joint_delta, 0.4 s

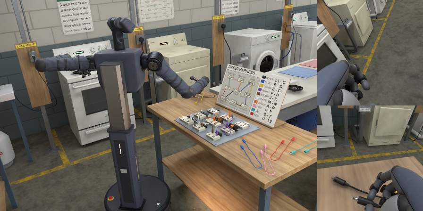R joints 20 33 4 66 68 -67 -22, 567 -390 17, -6 45 -89, 99 13 0, 1, tips 17 34 106, 20 56 108, 7 44 65, -10 41 58, -21 41 52. L joints 80 121 -84 123 119 -51 -12, 320 432 271, -6 -33 -94, -99 17 0, 13, tips 17 -27 106, 18 -67 108, 6 -44 74, -10 -40 66, -21 -39 60. Torso joints 817. Base. Camera -1631 -723 865, 89 26 -38, 25 -97 -8

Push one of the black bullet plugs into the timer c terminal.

R287554595850317490767499t503522486i503479484m500501498r499502498l500500500 L500499501499500500501500t500500500i500500500m500500500r500500499l501500500 B500500500
